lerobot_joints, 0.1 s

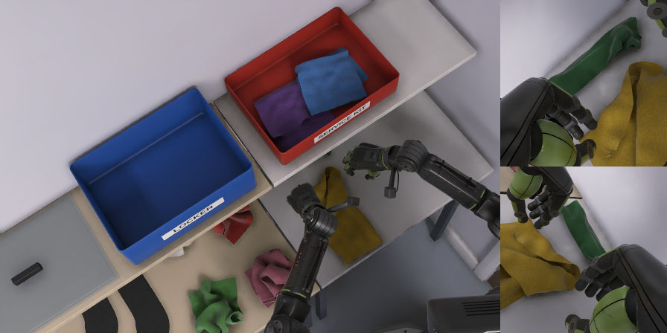R joints 33 28 -28 89 46 -66 -11, 564 -174 95, 6 4 -100, 82 57 7, 29, tips 15 25 124, 21 68 125, 4 69 125, -12 69 122, -27 72 110. L joints 50 9 -67 73 18 -62 55, 587 -18 52, 6 -5 -100, -99 14 -7, 8, tips 13 -36 123, 24 -60 127, 2 -58 126, -13 -57 121, -28 -59 109. Torso joints 467. Base. Camera 50 321 1932, 36 -13 -92, -55 -83 -10
{"right_j1.pos": 32.7, "right_j2.pos": 28.1, "right_j3.pos": -27.6, "right_j4.pos": 89.1, "right_j5.pos": 46.1, "right_j6.pos": -65.9, "right_j7.pos": -10.8, "right_grip.pos": 30, "right_thumb_x.pos": 15.1, "right_thumb_y.pos": 24.5, "right_thumb_z.pos": 124.0, "right_index_x.pos": 21.1, "right_index_y.pos": 68.5, "right_index_z.pos": 124.8, "right_middle_x.pos": 4.1, "right_middle_y.pos": 69.1, "right_middle_z.pos": 125.1, "right_ring_x.pos": -12.5, "right_ring_y.pos": 69.4, "right_ring_z.pos": 121.7, "right_little_x.pos": -27.1, "right_little_y.pos": 71.5, "right_little_z.pos": 109.6, "left_j1.pos": 50.4, "left_j2.pos": 9.4, "left_j3.pos": -66.6, "left_j4.pos": 72.5, "left_j5.pos": 17.8, "left_j6.pos": -62.0, "left_j7.pos": 55.0, "left_grip.pos": 8, "left_thumb_x.pos": 12.8, "left_thumb_y.pos": -36.1, "left_thumb_z.pos": 122.8, "left_index_x.pos": 23.9, "left_index_y.pos": -59.7, "left_index_z.pos": 127.2, "left_middle_x.pos": 1.6, "left_middle_y.pos": -58.1, "left_middle_z.pos": 126.4, "left_ring_x.pos": -12.8, "left_ring_y.pos": -57.2, "left_ring_z.pos": 121.2, "left_little_x.pos": -27.9, "left_little_y.pos": -59.0, "left_little_z.pos": 109.2, "t1.pos": 467.2, "forward.pos": 0.0, "left.pos": 0.0, "turn_left.pos": 0.0}

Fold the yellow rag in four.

{"right_j1.pos": 32.8, "right_j2.pos": 28.6, "right_j3.pos": -27.7, "right_j4.pos": 89.0, "right_j5.pos": 47.0, "right_j6.pos": -66.1, "right_j7.pos": -12.1, "right_grip.pos": 31, "right_thumb_x.pos": 15.3, "right_thumb_y.pos": 24.4, "right_thumb_z.pos": 124.0, "right_index_x.pos": 21.1, "right_index_y.pos": 68.5, "right_index_z.pos": 124.8, "right_middle_x.pos": 4.1, "right_middle_y.pos": 68.7, "right_middle_z.pos": 125.1, "right_ring_x.pos": -12.5, "right_ring_y.pos": 69.3, "right_ring_z.pos": 121.8, "right_little_x.pos": -27.1, "right_little_y.pos": 71.3, "right_little_z.pos": 109.6, "left_j1.pos": 47.3, "left_j2.pos": 10.1, "left_j3.pos": -65.2, "left_j4.pos": 76.2, "left_j5.pos": 13.0, "left_j6.pos": -64.0, "left_j7.pos": 62.2, "left_grip.pos": 20, "left_thumb_x.pos": 13.2, "left_thumb_y.pos": -29.9, "left_thumb_z.pos": 122.9, "left_index_x.pos": 22.5, "left_index_y.pos": -63.8, "left_index_z.pos": 126.2, "left_middle_x.pos": 2.8, "left_middle_y.pos": -63.6, "left_middle_z.pos": 126.0, "left_ring_x.pos": -12.8, "left_ring_y.pos": -62.8, "left_ring_z.pos": 121.6, "left_little_x.pos": -27.9, "left_little_y.pos": -64.0, "left_little_z.pos": 109.2, "t1.pos": 467.2, "forward.pos": 0.1, "left.pos": 0.0, "turn_left.pos": 0.0}
